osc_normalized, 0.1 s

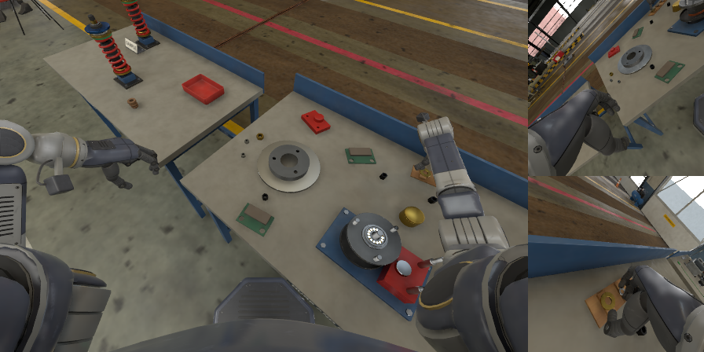R 524 -590 38, 0 -5 -100, -1 -100 5, 29, tips 16 17 107, 16 77 107, 6 44 75, -10 40 66, -21 39 60. L 384 309 211, 1 0 -100, -70 71 0, 52, tips 15 -13 124, 24 -80 125, 6 -80 125, -10 -40 66, -21 -39 59. Base. Head 0 57. Camera 103 0 654, 54 0 -84, 0 -100 0

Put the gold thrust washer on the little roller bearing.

[0.000, -0.004, -0.025, 0.000, 0.000, 0.000, 0.40, 0.000, 0.000, 0.000, 0.000, 0.000, 0.000, 0.000, 0.000, 0.000, 0.000, 0.000, 0.000, 0.000, 0.000, 0.000, 0.000, 0.000, 0.000, 0.000, 0.000, 0.000, -0.07, 0.000, 0.000, 0.000, 0.000, 0.000, 0.000, 0.000, 0.000, 0.000, 0.000, 0.000, 0.000, 0.000, 0.000, 0.000, 0.000, 0.000, 0.000, 0.000, 0.000]
